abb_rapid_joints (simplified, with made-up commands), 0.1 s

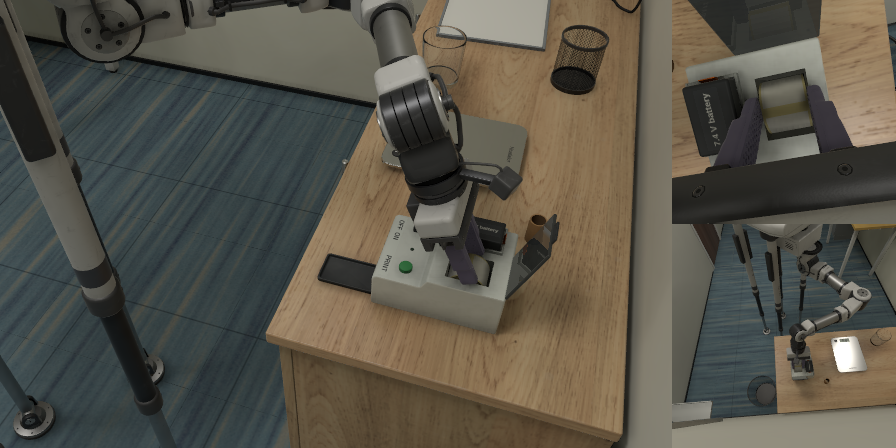R joints 4 90 88 109 112 83 -70, 552 -470 890, 29 -29 -91, -70 -71 1, 40. Torso joints 597. Camera 154 -893 1534, 31 62 -72, 89 -45 0
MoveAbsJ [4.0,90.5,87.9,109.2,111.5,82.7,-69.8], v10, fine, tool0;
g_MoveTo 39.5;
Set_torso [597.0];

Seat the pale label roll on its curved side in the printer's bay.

g_MoveTo 54.5;
